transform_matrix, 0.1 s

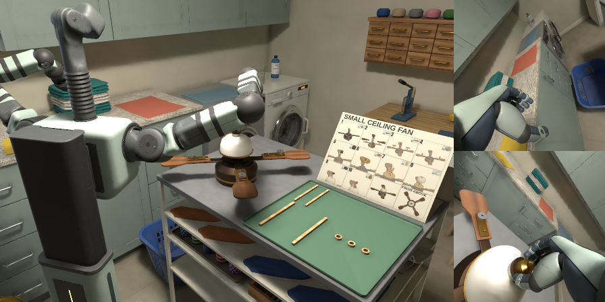R 472 -356 228, 0 0 -100, 67 74 0, 34, tips 12 16 104, 18 62 105, 3 62 105, -11 62 102. L 426 330 282, 0 0 -100, -99 -17 0, 48, tips 13 -9 104, 17 -70 106, 4 -70 105, -10 -71 103. Base. Camera -764 -667 712, 87 25 -42, 27 -96 -1
right matrix: -0.738 0.674 -0.002 0.472 0.674 0.738 0.004 -0.356 0.004 0.001 -1.000 0.228; gripper: 0.034; thumb: 0.012 0.016 0.104; index: 0.018 0.062 0.105; middle: 0.003 0.062 0.105; ring: -0.011 0.062 0.102
left matrix: 0.167 -0.986 0.004 0.426 -0.986 -0.167 -0.001 0.330 0.001 -0.003 -1.000 0.282; gripper: 0.048; thumb: 0.013 -0.009 0.104; index: 0.017 -0.070 0.106; middle: 0.004 -0.070 0.105; ring: -0.010 -0.071 0.103
base: 0.000 0.000 0.000

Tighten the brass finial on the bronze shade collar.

right matrix: -0.738 0.674 -0.002 0.472 0.674 0.738 0.004 -0.357 0.004 0.002 -1.000 0.228; gripper: 0.027; thumb: 0.012 0.021 0.104; index: 0.018 0.058 0.105; middle: 0.003 0.057 0.105; ring: -0.011 0.057 0.102
left matrix: 0.167 -0.986 0.003 0.426 -0.986 -0.167 -0.001 0.330 0.002 -0.003 -1.000 0.282; index: 0.018 -0.070 0.105; middle: 0.003 -0.070 0.106
